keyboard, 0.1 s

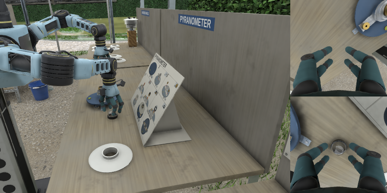R -174 458 887, -1 100 -1, 75 1 -67, 50, tips 19 -33 131, 19 33 131, -19 33 131, -19 -33 131. L -269 350 1247, 0 100 0, -55 0 -84, 30, tips 19 24 131, 19 -23 131, -19 -23 131, -19 23 131. Base. Camera 498, -1 41 91, 100 3 0

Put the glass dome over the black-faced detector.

R> f3
